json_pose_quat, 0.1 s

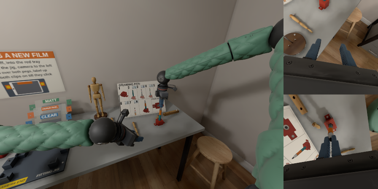R 683 -449 169, 0 0 -100, -96 28 0, 7. L 504 -182 158, 28 -69 -67, -93 -37 0, 51. Camera 145 -43 555, 82 -39 -41, -42 -91 0
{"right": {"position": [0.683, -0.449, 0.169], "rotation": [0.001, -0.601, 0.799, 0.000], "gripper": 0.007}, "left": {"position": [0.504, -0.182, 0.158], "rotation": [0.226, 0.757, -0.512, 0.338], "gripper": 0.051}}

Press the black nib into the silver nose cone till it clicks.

{"right": {"position": [0.683, -0.450, 0.165], "gripper": 0.000}, "left": {"position": [0.504, -0.182, 0.157], "rotation": [0.226, 0.756, -0.512, 0.337]}}
